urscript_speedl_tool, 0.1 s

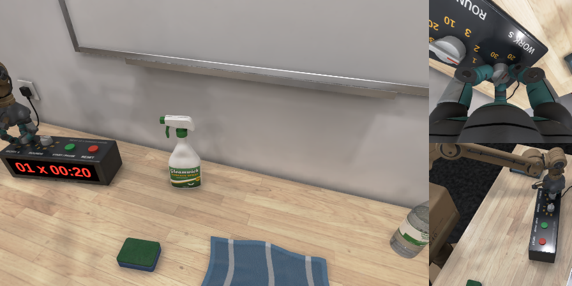R -664 489 707, 0 100 0, -100 0 8, 28, tips 0 -25 119, 22 12 120, -20 12 119. Camera 1540, 0 60 80, 100 0 0

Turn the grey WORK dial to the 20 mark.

speedl(in_tool([0.000, 0.000, 0.000, 0.00, 0.00, 0.00]), a=5)
rq_move(201)
set_thumb([0.000, 0.000, 0.000])
set_index([0.000, 0.000, 0.000])
set_middle([-0.013, 0.002, 0.012])
